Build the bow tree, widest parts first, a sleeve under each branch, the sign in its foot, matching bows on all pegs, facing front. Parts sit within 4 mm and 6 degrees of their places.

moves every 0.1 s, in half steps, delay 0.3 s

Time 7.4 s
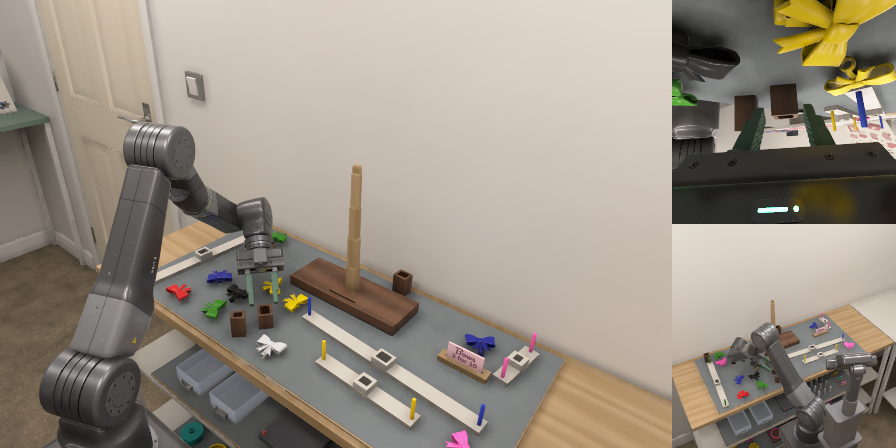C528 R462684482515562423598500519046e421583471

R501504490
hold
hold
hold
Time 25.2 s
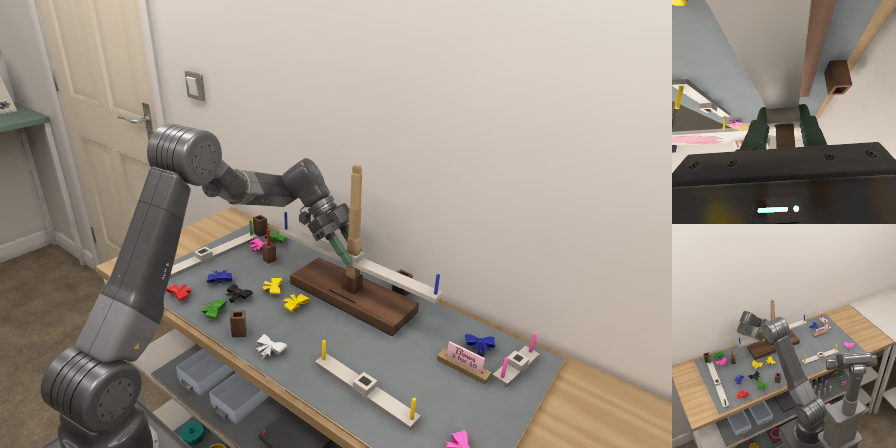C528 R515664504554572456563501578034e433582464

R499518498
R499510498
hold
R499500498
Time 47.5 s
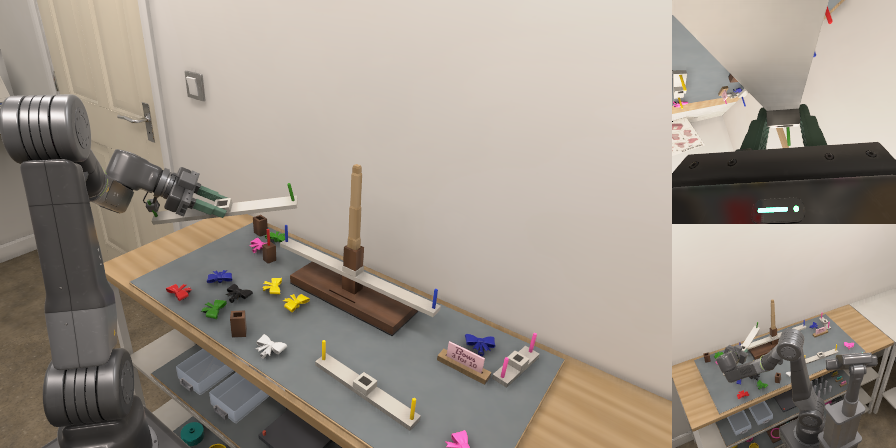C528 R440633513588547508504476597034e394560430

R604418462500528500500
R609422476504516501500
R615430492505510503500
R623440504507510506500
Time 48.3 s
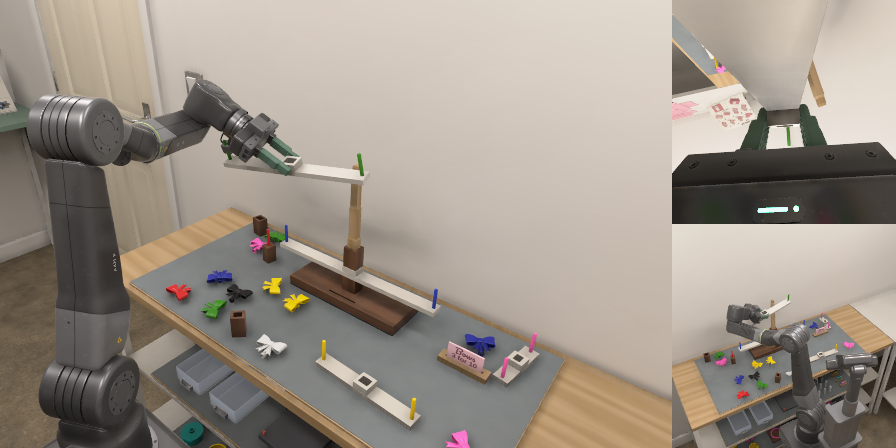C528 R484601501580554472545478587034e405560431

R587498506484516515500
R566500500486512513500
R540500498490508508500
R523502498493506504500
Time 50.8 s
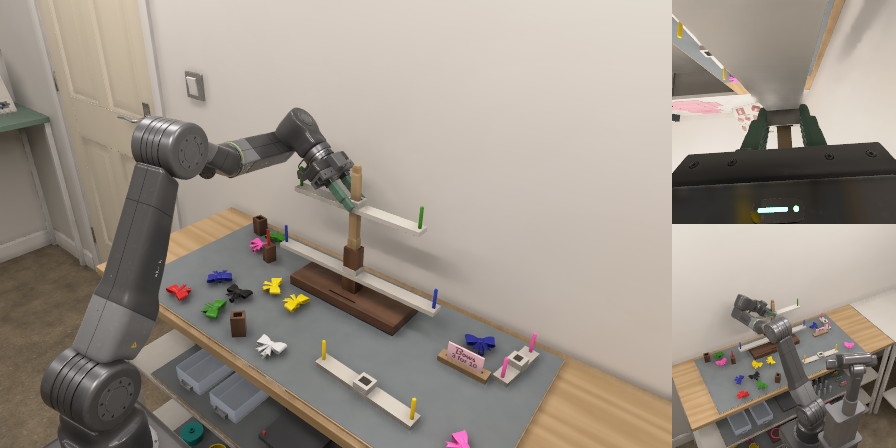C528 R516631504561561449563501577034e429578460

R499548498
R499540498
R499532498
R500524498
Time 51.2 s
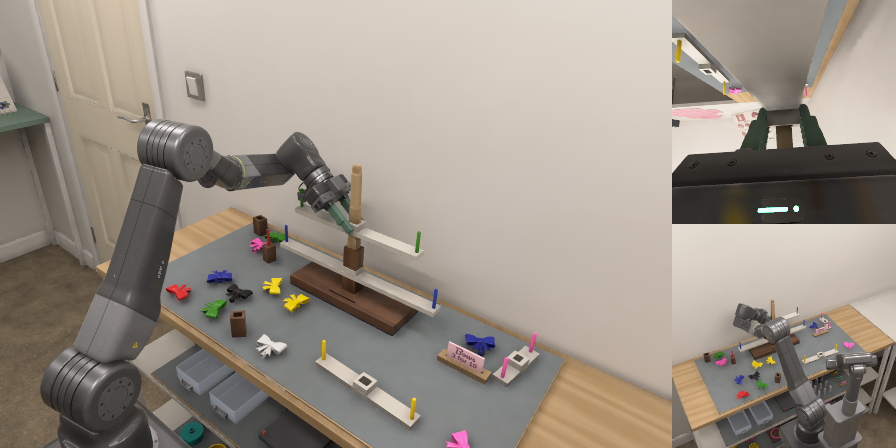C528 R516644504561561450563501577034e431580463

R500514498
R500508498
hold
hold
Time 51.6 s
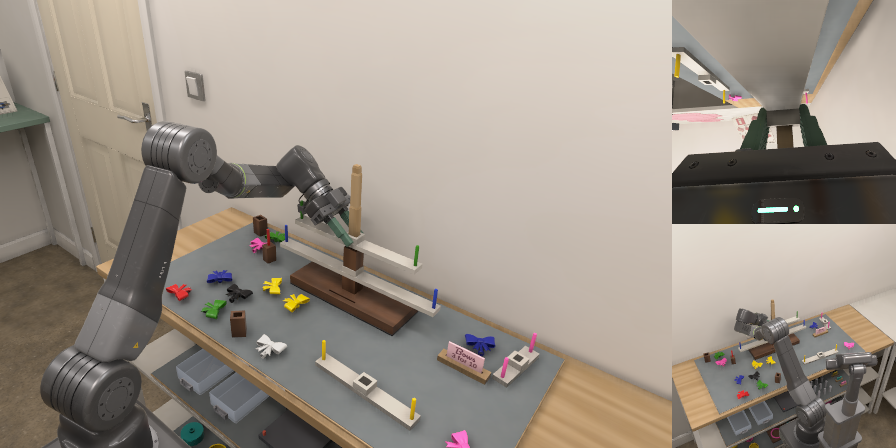C528 R516650504561561450563501577034e431581464

hold
R500498498500500500510
R500498498500500500508
hold
hold
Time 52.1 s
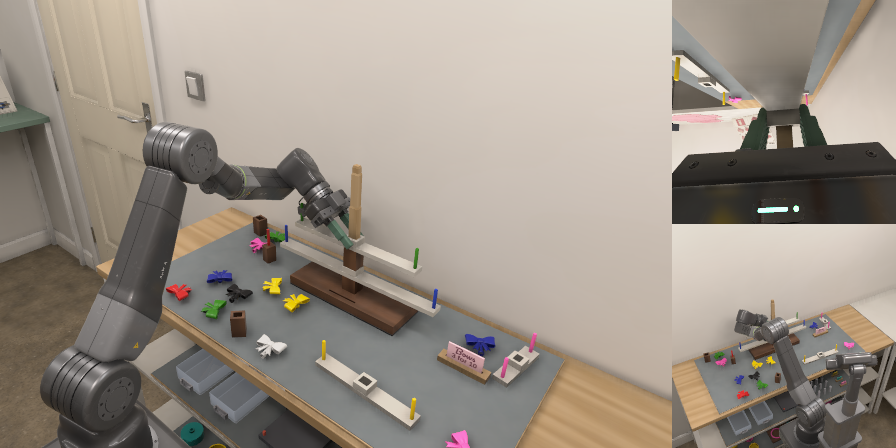C528 R516651504561561450563501577034e431581464

hold
hold
hold
hold
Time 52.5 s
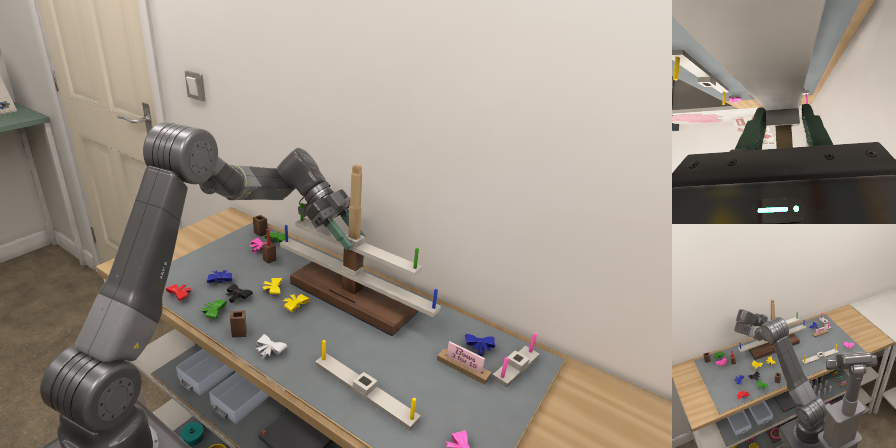C528 R516651504561561450563501577042e432581464

hold
hold
R496498499
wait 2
R499500498
hold
R498498500
R490488506
R480478514
R467464525502500500500
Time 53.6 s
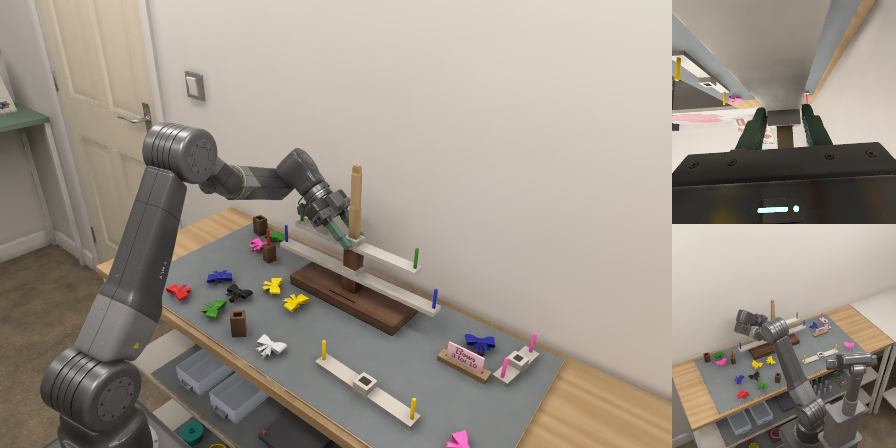C528 R515652504561561450563501577042e431581464

R458456537505500505500
R445446556513502514500
R434442572521502522500
R422450590533504533500
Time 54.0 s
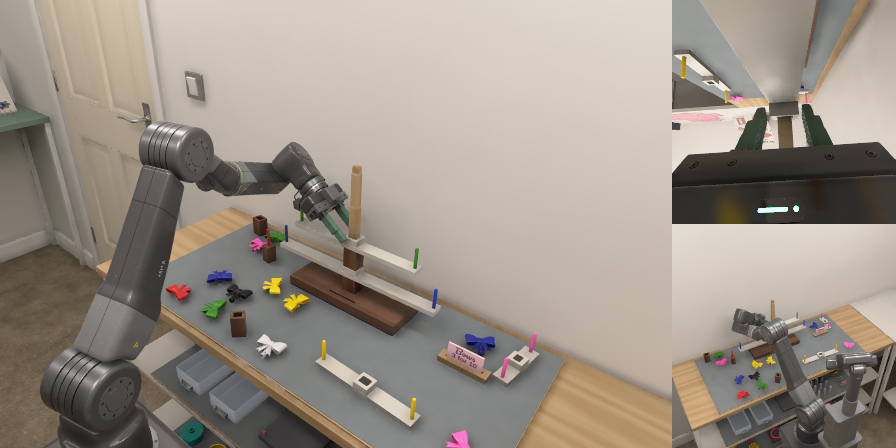C528 R510646508560562450563501578042e428580465

R412464602543506542500
R406482612549506550500
R402500618554506555500
R402520618556506557500
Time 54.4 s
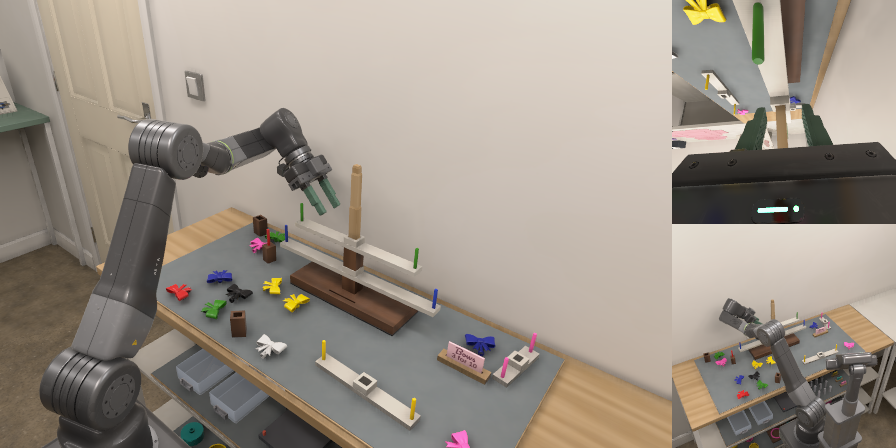C528 R498636522549577460564499576042e424581467

R405538614558508558500
R408554611556508557500
R413564606554508555500
R420576597551506552500
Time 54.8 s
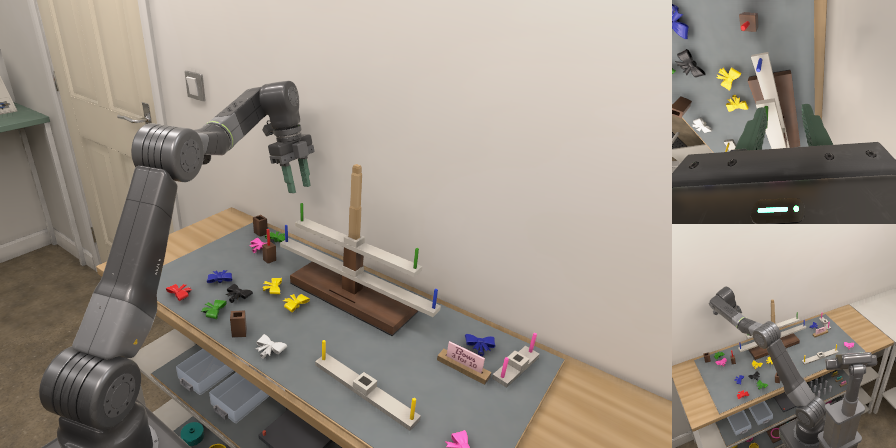C528 R475637550508600497569497572042e424585472

R428582587548506547500
R440584574540506539500
R452582560530506530500
R464574543521504522500
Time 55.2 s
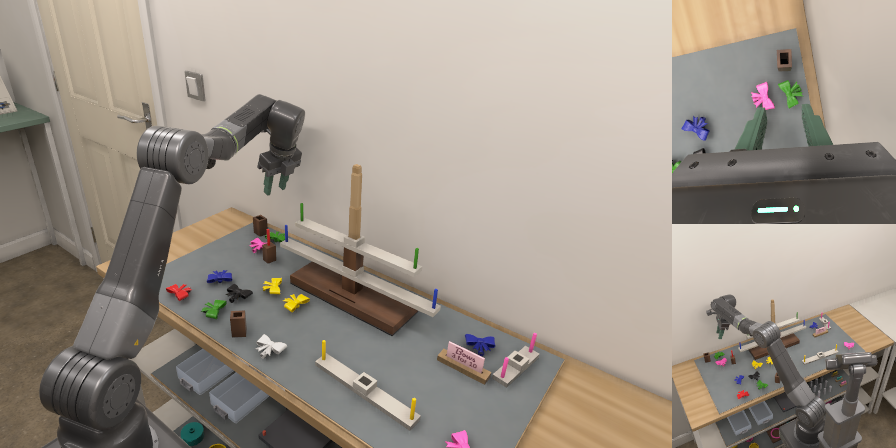C528 R457651572471590533573498568042e426587473

R474566529513504514500
R485548517508502508500
R492532508
hold
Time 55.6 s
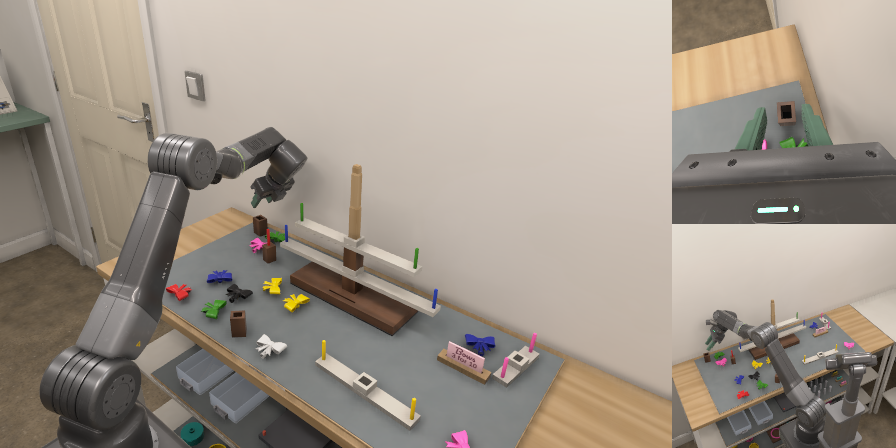C528 R447667584456574551575500566042e429592478

R500502498
hold
hold
hold
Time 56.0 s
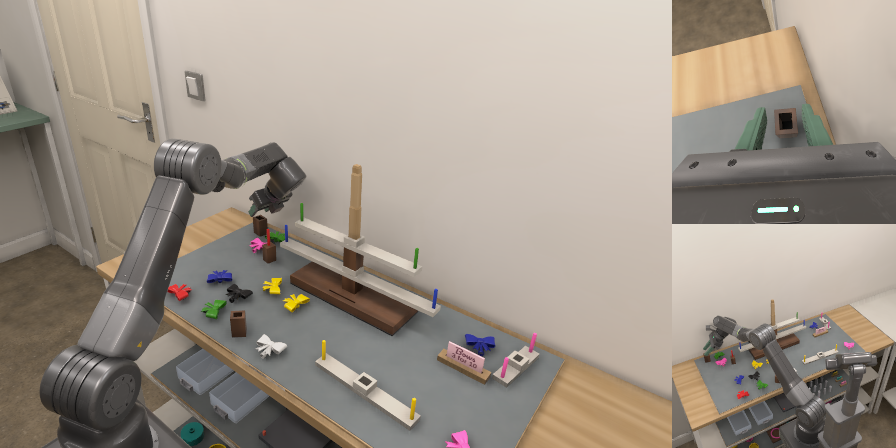C528 R445673586455572552576500565042e429594480

hold
R499516498
R498532500
R498544500
R500542498
R500532498
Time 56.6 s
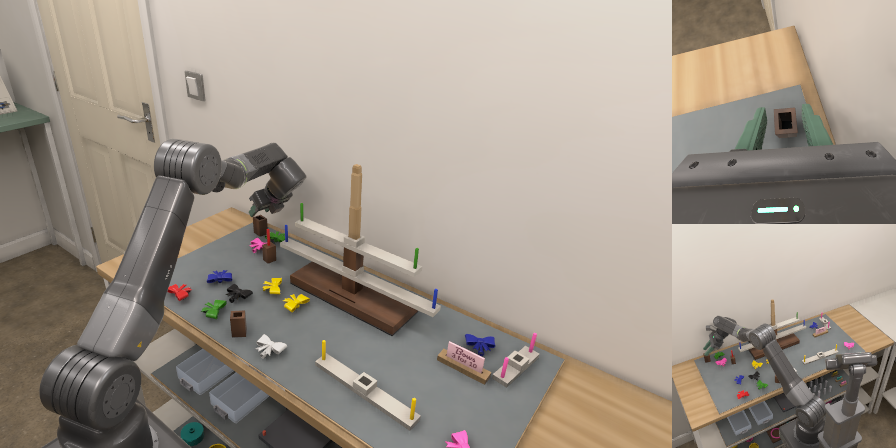C528 R445676586455572552576500565042e430596481

R500520498
hold
hold
hold
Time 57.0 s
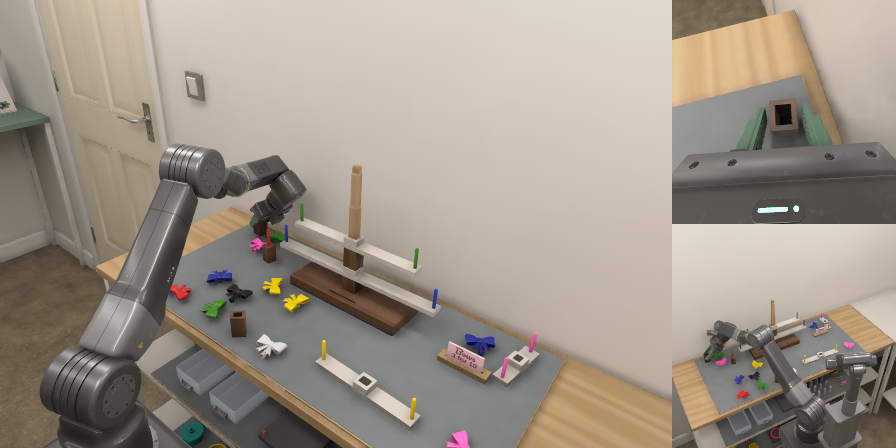C528 R445684587455572552576500565042e431598483

hold
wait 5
R500498498500498500480
hold
hold
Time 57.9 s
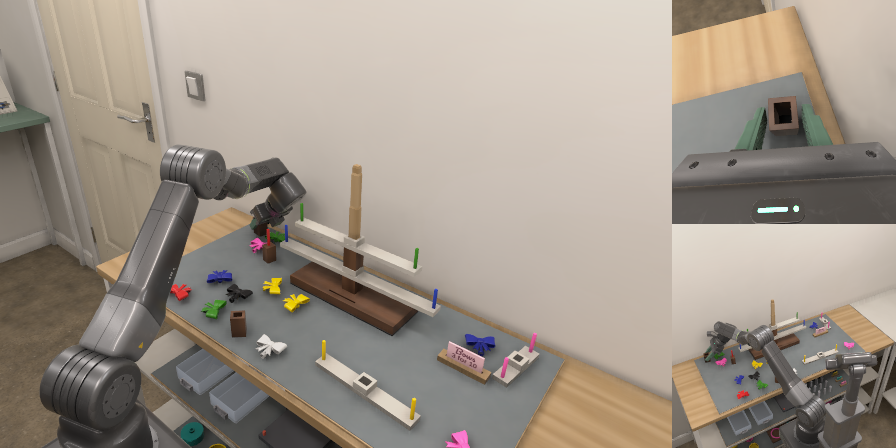C528 R445684587455572552576500565042e431599483

hold
hold
hold
R499490496
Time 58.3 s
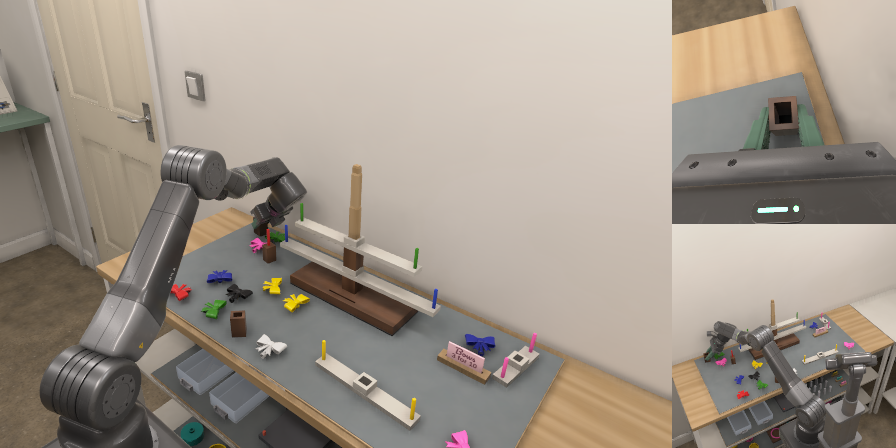C528 R445685587454572552575500566030e431599483

R499476496500500500490
R503450495500504500500
R511424490500508500500
R519402480502520500500
R530390470502534500500
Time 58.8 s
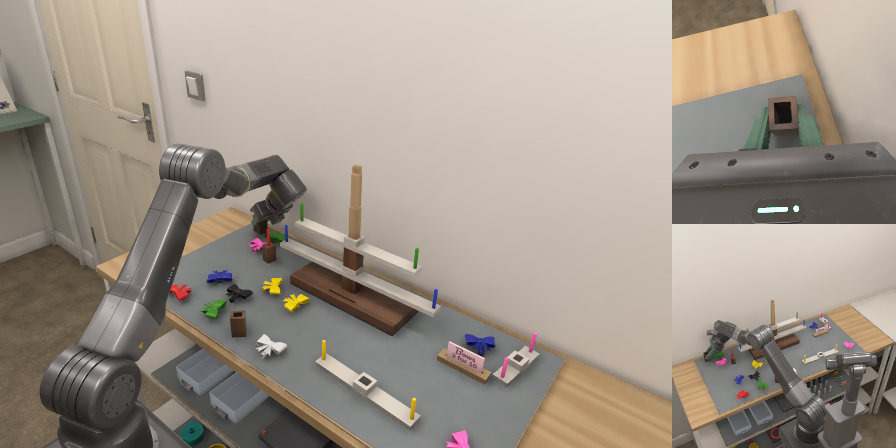C528 R446680586455572552576500565030e430597482

R541382461500546500500
R548382456500556500500
R549390455500562500500
R546402456500562498500
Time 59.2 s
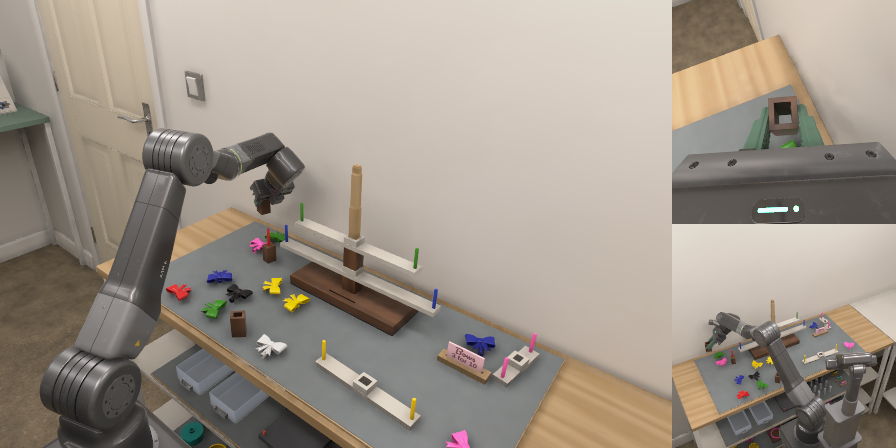C528 R450661582465572560586500550030e427587473

R543414459500560498500
R541426461500556500500
R541432461500554500500
R541436461500554500500
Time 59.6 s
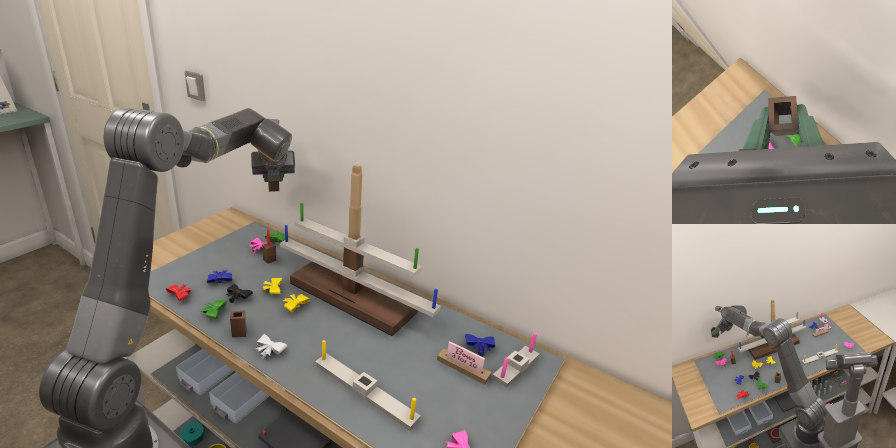C528 R462636572498572570600500503030e418570453

R539440460500554500500
R539442458500556500500
R541440453500560500500
R544438447498564500500
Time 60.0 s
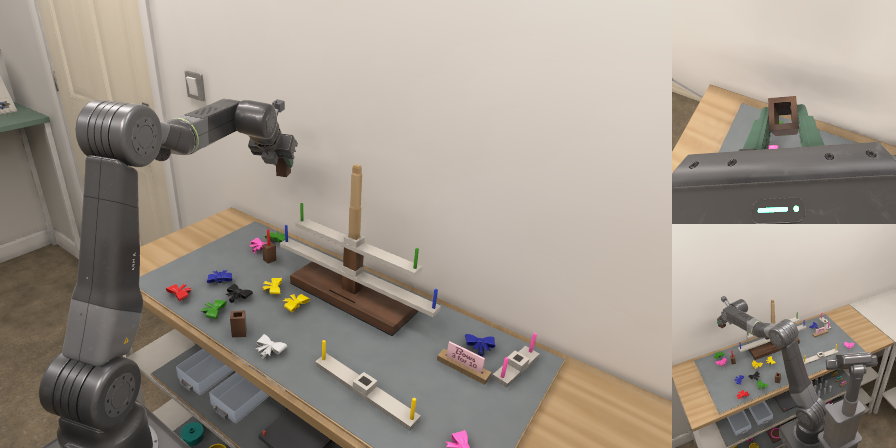C528 R469624565521572566595500469030e414567446

R550436440500568498500
R556434432500574498500
R558432424500578500500
R559436422500580500500
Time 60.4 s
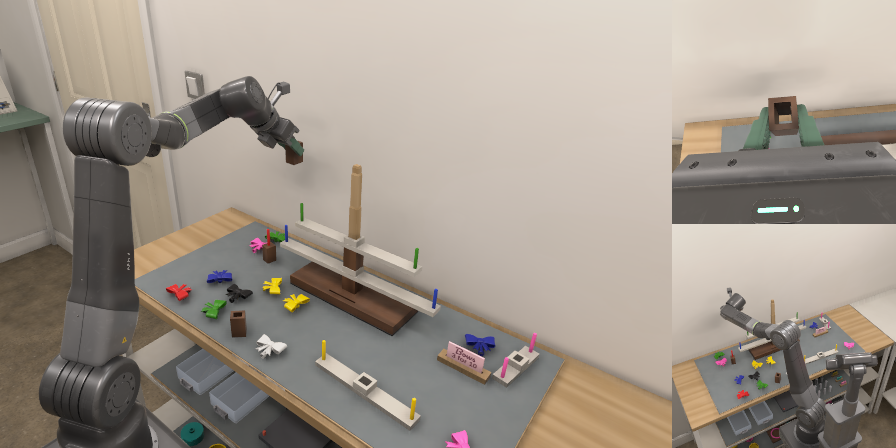C528 R480610553551572547568500427030e411565443

R560442418500582500500
R561448412498582500500
R563456407498580500500
R564466403500576500500
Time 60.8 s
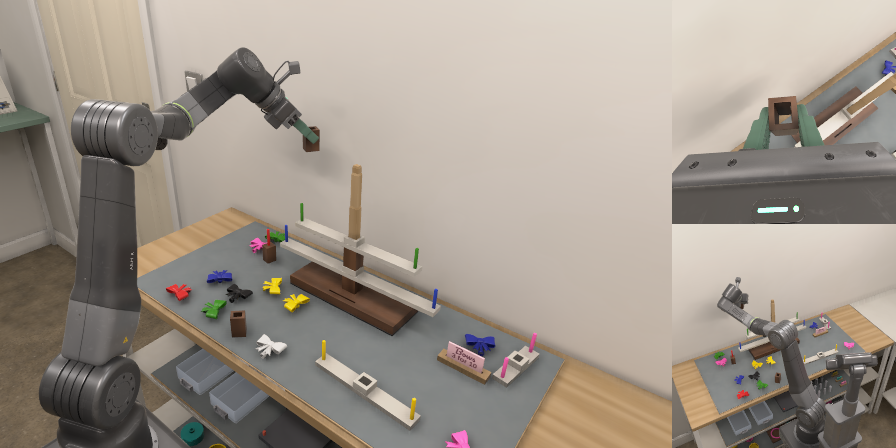C528 R493596537568572512517501401030e413568449

R563478407500570500500
R557492413498560501500
R550506426498548501500
R540516438500536500500
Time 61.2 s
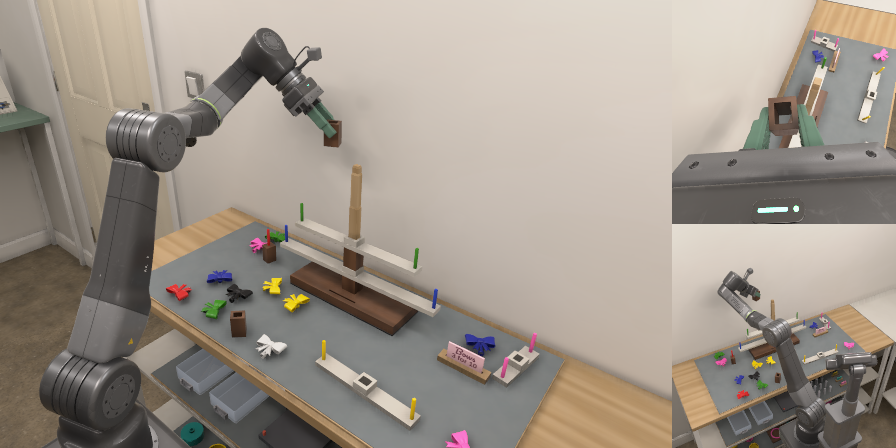C528 R506589518565572475463501407030e423575459

R528520455500522500500
R515520473500512500500
R507514487
hold
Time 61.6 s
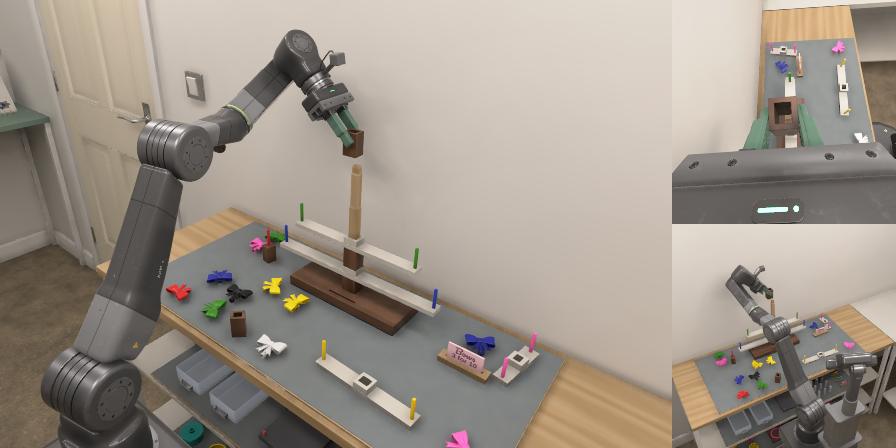C528 R514591506556572458440500420030e430579462

hold
hold
R499500498500500502500
R499502496
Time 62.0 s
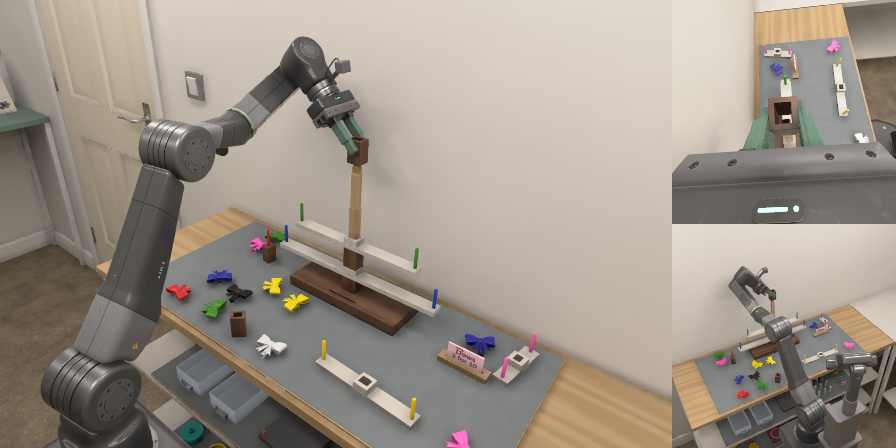C528 R516593504554572456437500422030e431579460

R501508496
R499516498
R499532498
R499546498
R499560498
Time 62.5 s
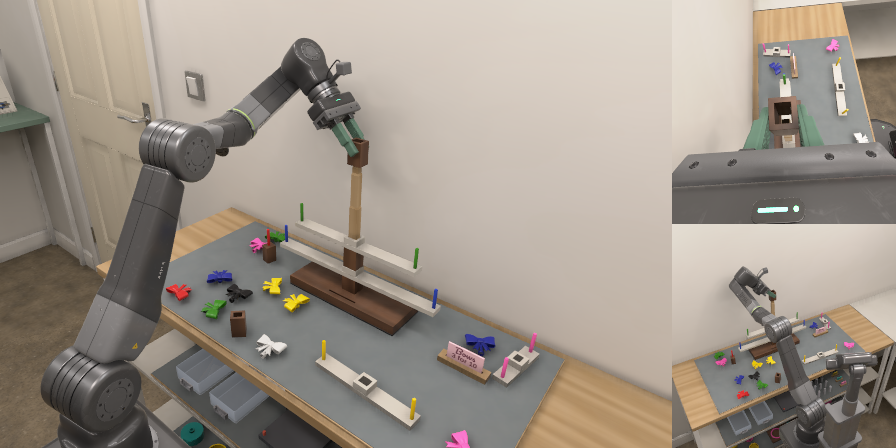C528 R516595503553572456437499422030e432579460

R498570500
R498568500
R499562498
R499554498
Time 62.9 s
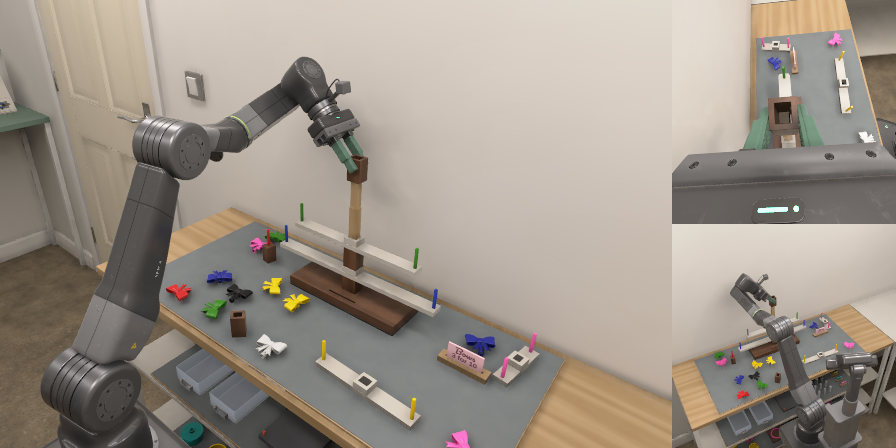C528 R516608504554572456437499422030e430576457

R499548498
R499546498
R499546498
R499546498
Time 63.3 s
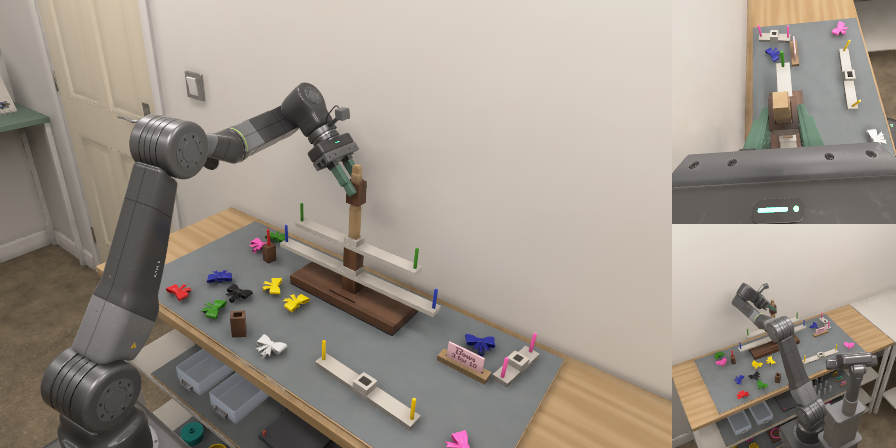C528 R516619504554572456437499422030e429576457

R499546498
R499544498
R499542498
R499536498
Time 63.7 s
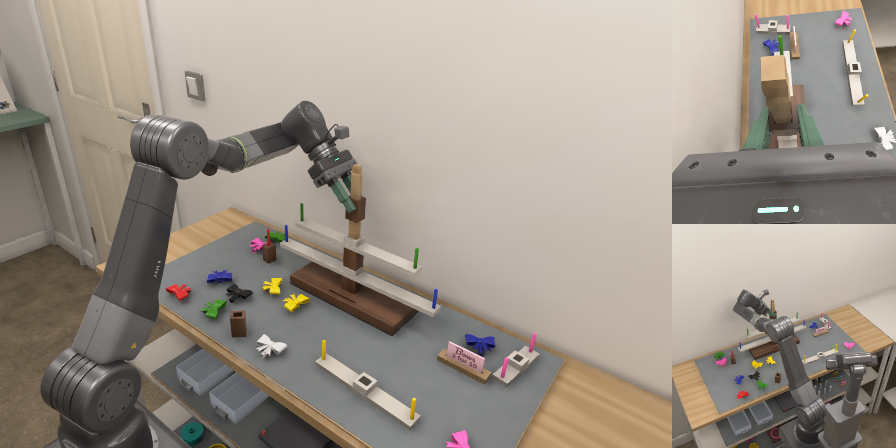C528 R516629503554572456437499422030e429576457

R499528498
R499518498
R500512498
hold
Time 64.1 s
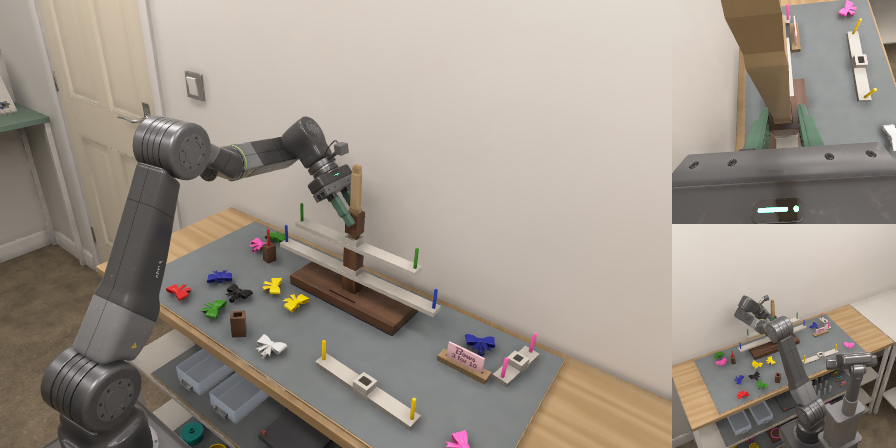C528 R516638503554572456437500422030e430577458

hold
hold
R499500498500500500510
R499500498500500500508
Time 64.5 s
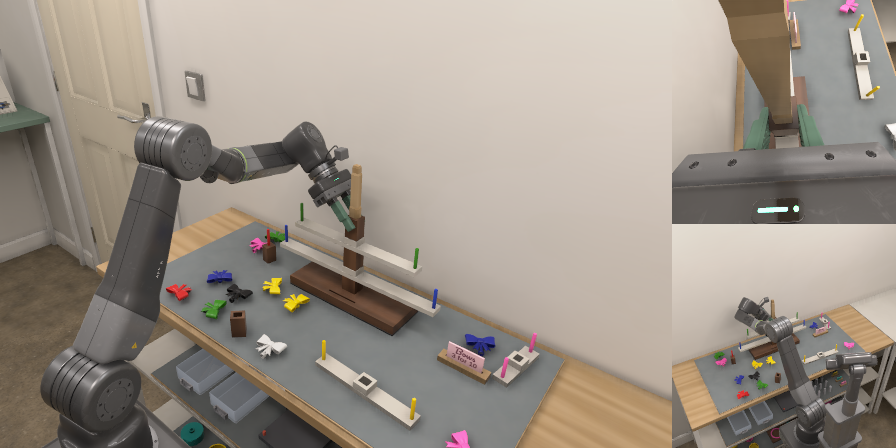C528 R516640504554572456437499422030e430577459

hold
hold
hold
hold
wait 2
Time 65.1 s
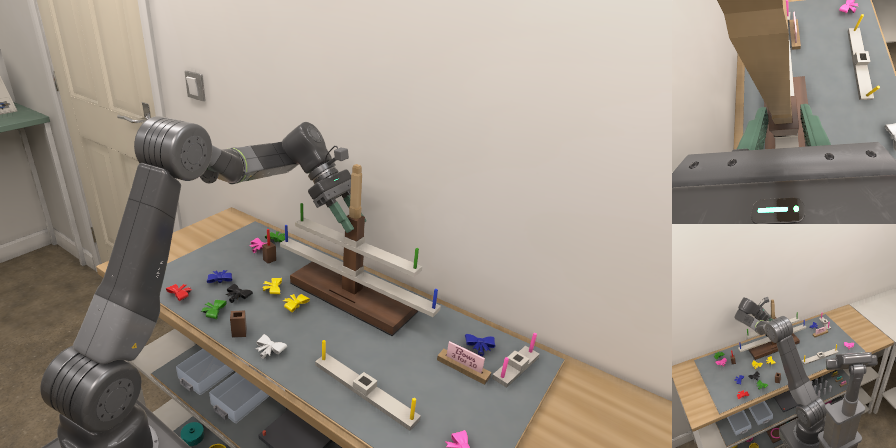C528 R516640503554572456437499422038e430577459

R490486506500500500509
R483474512
R471464517
R464460513
R453466488
R447478458
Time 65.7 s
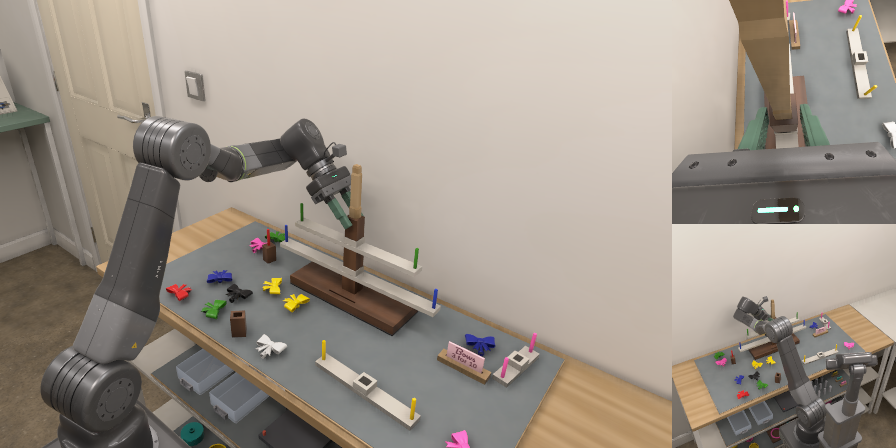C528 R514638505554572456437499422038e429577459

R444496428500502500500
R447512408
R452528389500502500500
R459538376500504500500
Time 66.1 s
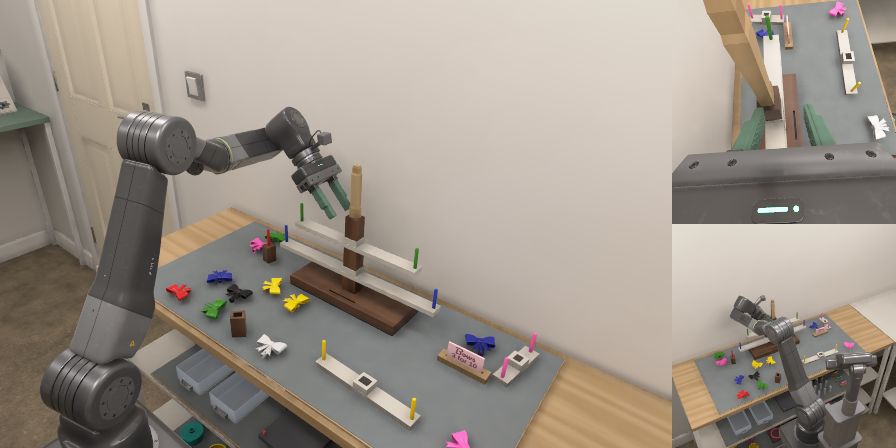C528 R505631503554572456437499422047e424572454

R470550373
R484562374502504500500
R501572381
R518578389500504500500
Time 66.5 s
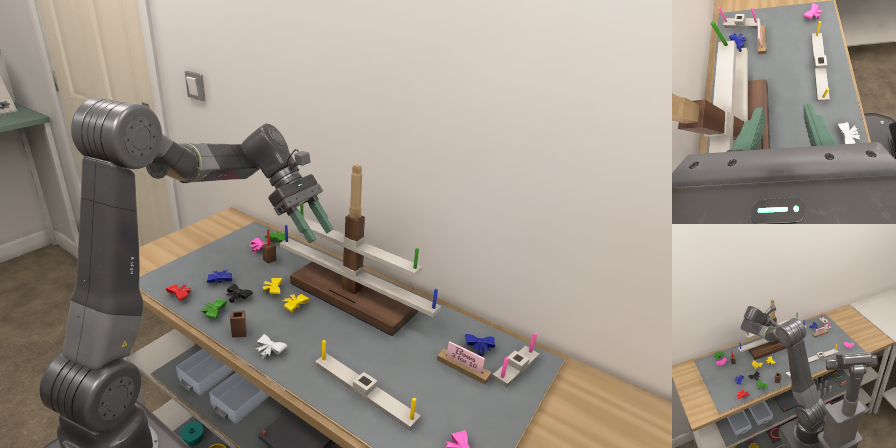C528 R494638477553572455436500424047e414562432

R536586400
R549592411
R558592424500502500500
R560588435500502500500
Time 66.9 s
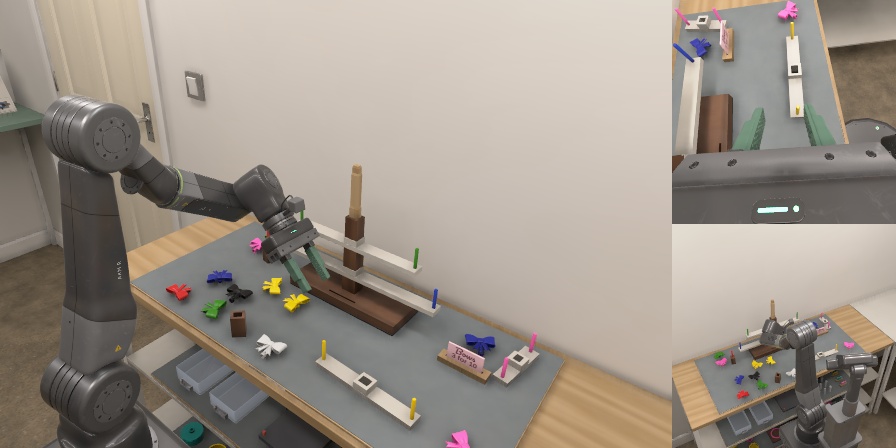C528 R496654453552572454434500425047e415560425

R554574448
R543558461500500500500
R529538474
R516524485
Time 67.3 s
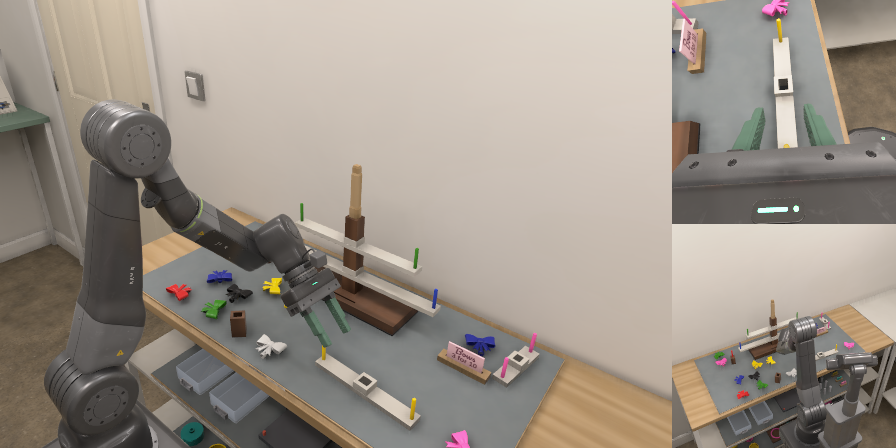C528 R508673437551572453433500426047e429565430

R508510494
hold
hold
R498498500
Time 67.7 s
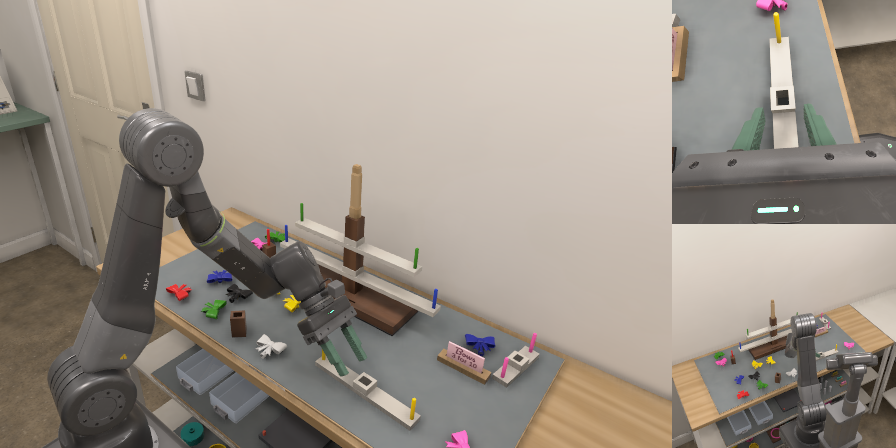C528 R514681432551572453433500426047e436567432

hold
hold
hold
R498498501
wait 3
R506512491
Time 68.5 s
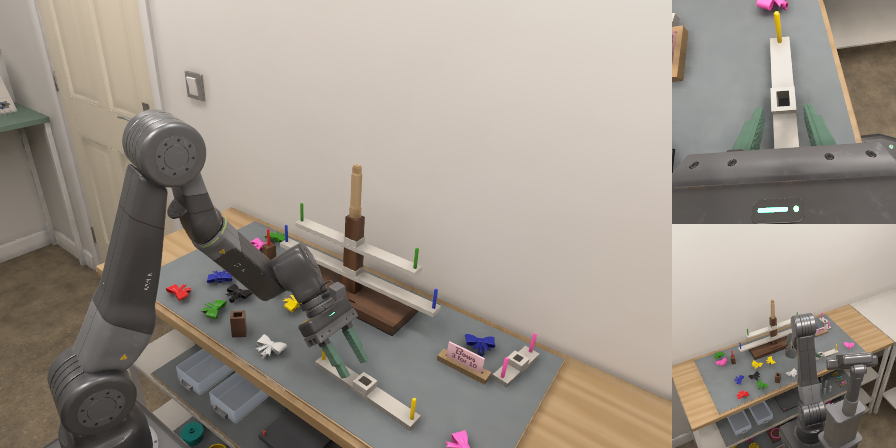C528 R514681432551572453433500426047e436567432

R517524484
R522532477
R522532479
R517524484
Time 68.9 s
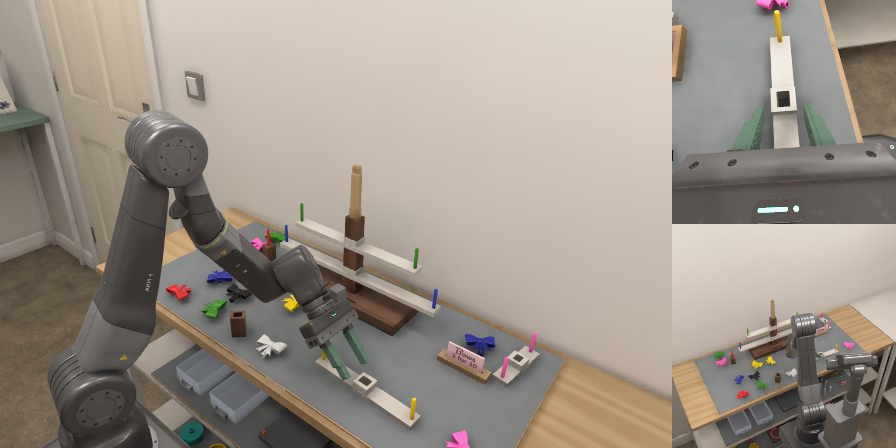C528 R515683431551572453433500426047e437568432

R509514490
R503504495
hold
hold
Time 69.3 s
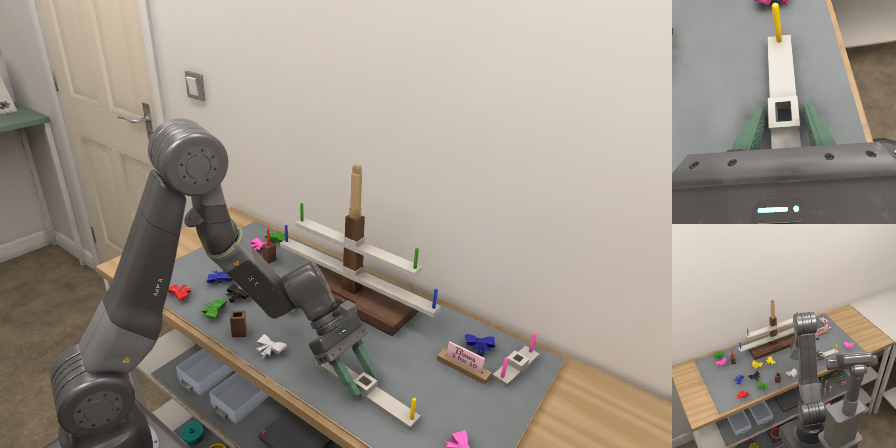C528 R519689427551572453433500426047e445571432

hold
R498498500500500500479
hold
hold
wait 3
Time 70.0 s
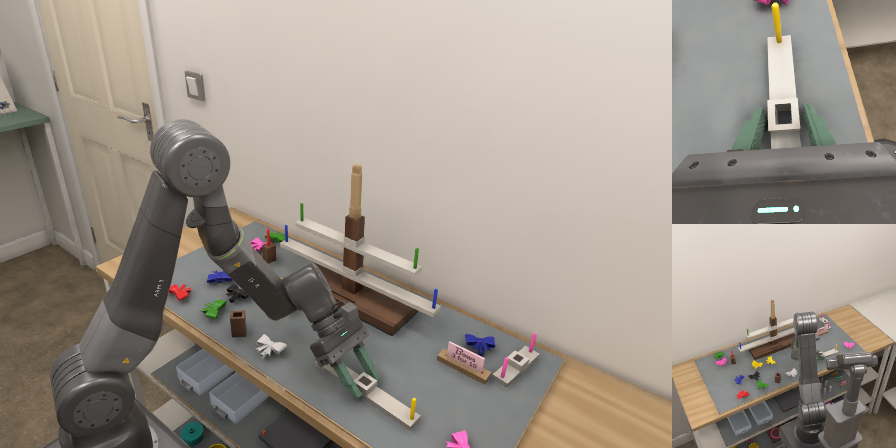C528 R520689427551572453433500426039e445571432

R498490500
R498476500
R498446501
R498412508
R498386518
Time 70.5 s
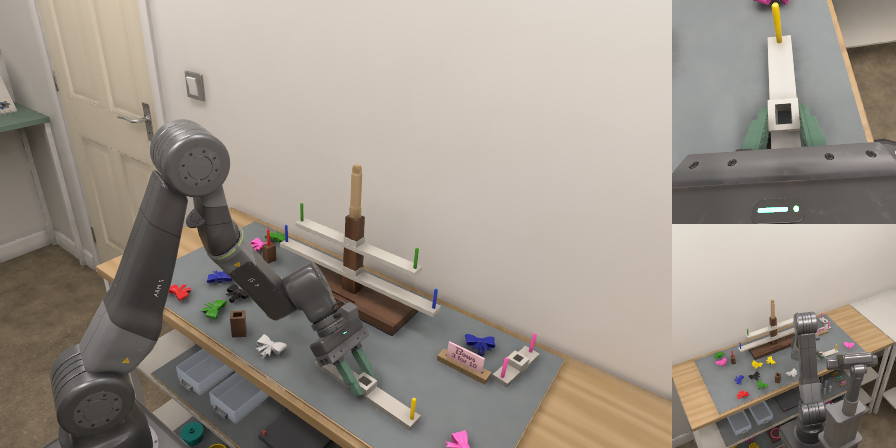C528 R520688427551572453433500426034e443570432

R497372530
R497368545
R496368555
R496374563498498500500
